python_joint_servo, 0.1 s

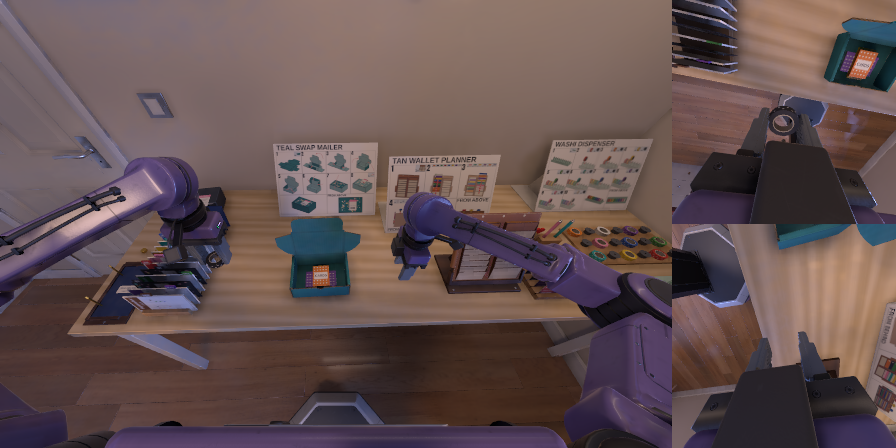R joints 75 54 103 116 -58 -115 8, 445 -179 186, 0 2 -100, 100 3 0, 40. L joints 101 72 92 122 -38 -123 96, 416 275 284, -1 0 -100, 4 -100 0, 41. Torso joints 798. Base. Head 0 48. Camera 129 0 713, 67 0 -74, 0 -100 0
right.servo_j([1.315, 0.935, 1.796, 2.029, -1.020, -2.005, 0.131])
right.gripper.move(0.040)
left.servo_j([1.763, 1.252, 1.604, 2.128, -0.659, -2.145, 1.675])
left.gripper.move(0.041)
torso.move(0.798)
base.move(0.000, 0.000, 0.000)
head.move(0.000, 0.836)

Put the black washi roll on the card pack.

right.servo_j([1.367, 0.668, 1.810, 1.731, -0.996, -2.045, 0.111])
left.servo_j([1.649, 1.058, 1.567, 2.085, -0.865, -1.959, 1.713])
left.gripper.move(0.036)
head.move(-0.001, 0.835)
